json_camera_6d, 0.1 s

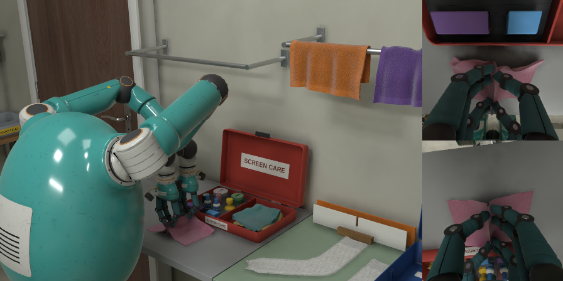R -138 268 1783, 4 94 34, -71 -21 67, 0, tips 0 -14 145, 12 4 146, -12 2 147. L -78 250 1835, 1 95 31, 70 21 -68, 0, tips 0 9 144, 12 -4 145, -12 -5 146. Base. Camera 846, -4 -95 -31
{"right": {"position": [-0.138, 0.268, 1.783], "rotation": [-0.703, 0.272, -0.658, -0.710, -0.215, 0.670], "gripper": 0.000, "thumb": [0.000, -0.014, 0.145], "index": [0.012, 0.004, 0.146], "middle": [-0.012, 0.002, 0.147]}, "left": {"position": [-0.078, 0.250, 1.835], "rotation": [0.710, -0.225, 0.667, 0.704, 0.211, -0.678], "gripper": 0.000, "thumb": [0.000, 0.009, 0.144], "index": [0.012, -0.004, 0.145], "middle": [-0.012, -0.005, 0.146]}, "base": [0.000, 0.000, 0.000]}

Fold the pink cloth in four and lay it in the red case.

{"right": {"position": [-0.140, 0.252, 1.776], "rotation": [-0.690, 0.267, -0.672, -0.722, -0.208, 0.659], "gripper": 0.000, "thumb": [0.000, 0.010, 0.134], "index": [0.012, -0.011, 0.137], "middle": [-0.012, -0.017, 0.137]}, "left": {"position": [-0.078, 0.231, 1.830], "rotation": [0.700, -0.229, 0.677, 0.714, 0.202, -0.670], "gripper": 0.000, "thumb": [0.000, -0.010, 0.134], "index": [0.012, 0.009, 0.139], "middle": [-0.012, 0.011, 0.139]}, "base": [0.000, 0.000, 0.000]}
